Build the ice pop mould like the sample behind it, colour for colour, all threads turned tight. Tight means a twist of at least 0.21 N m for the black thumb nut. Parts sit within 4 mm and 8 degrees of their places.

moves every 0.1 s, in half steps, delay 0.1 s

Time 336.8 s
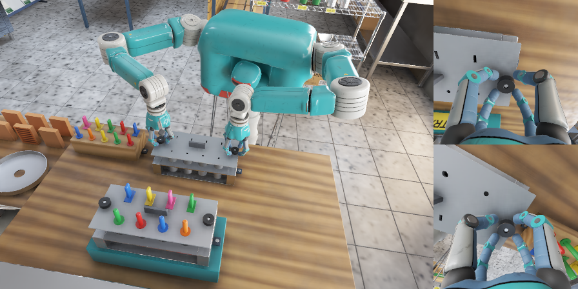C545 R460673428501600500411500546040t500474622i526500623m500527622r474500623e415618485 L527673418500600500574500568038t500526622i525500623m500474623r474500623e595602402

R499496502t500499501m500500501 Li502500500
hold
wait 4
L500498500
L500500500
L502500501
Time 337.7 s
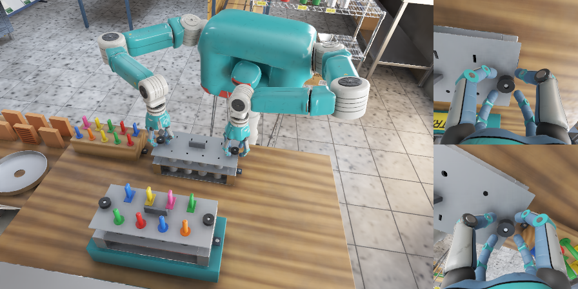C545 R459672428501600500411500546043t500472623i528500623m500528623r471500623e415617485 L527673418500600500574500568043t500528623i528500623m500472623r471500623e595602402

hold
hold
hold
R499472502499496502500t500506500i495500500m500494500r505500500 L504470501500496500500
R491450503499490502500 L515446496500490500500
R460454509500480500500t500506500m500494500 L548446487500482500500
